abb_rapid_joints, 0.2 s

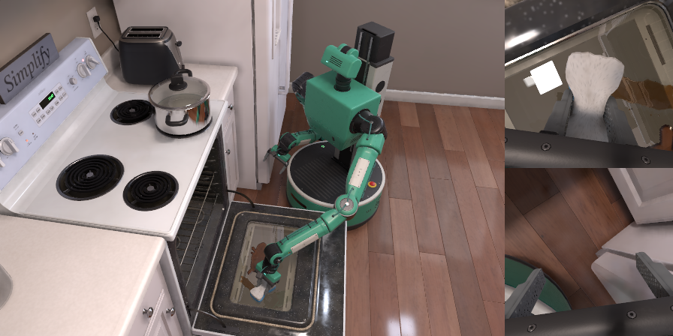R joints -22 -1 -23 138 -30 -103 -13, 323 -191 342, 30 -26 -92, 33 -87 35, 110. L joints 61 28 -70 40 61 -56 -156, 814 391 288, 34 6 -94, 18 -98 0, 37. Torso joints 199. Camera 1341 1152 1898, -40 -61 -68, -82 56 -3
T_ROB_R: MoveAbsJ [-22.2,-0.5,-23.1,138.1,-30.1,-103.1,-13.1], vmax, fine, tool0;
T_ROB_R: g_MoveTo 110.0;
T_ROB_L: MoveAbsJ [61.2,28.4,-70.0,40.4,61.0,-55.6,-155.6], vmax, fine, tool0;
T_ROB_L: g_MoveTo 37.2;
Set_torso [198.8];

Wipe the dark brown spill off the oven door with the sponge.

T_ROB_L: MoveAbsJ [61.3,26.9,-70.2,40.1,60.4,-55.8,-154.3], vmax, fine, tool0;
T_ROB_L: g_MoveTo 34.9;
